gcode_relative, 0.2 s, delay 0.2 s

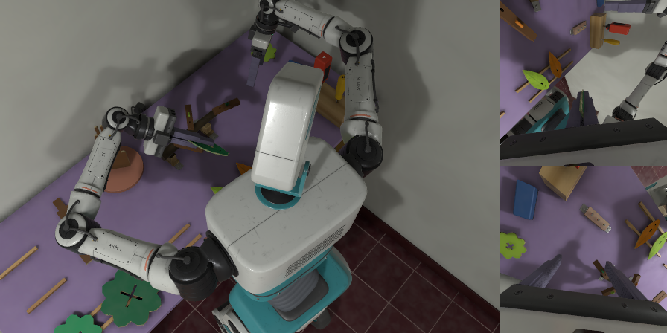R 565 -326 153, -5 24 -97, -60 77 22, 108. L 376 -14 245, -52 -73 -45, 15 -60 78, 3. Base. Camera -269 353 1422, 38 -31 -87, -60 -80 2

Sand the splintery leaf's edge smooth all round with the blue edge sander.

T1 G91 G1 X4.8 Y-34.2 Z-17.6 A-3.4 B1.8 C-18.4 S107.7
T2 G91 G1 X0.0 Y0.0 Z0.0 A0.0 B0.0 C0.0 S0.4
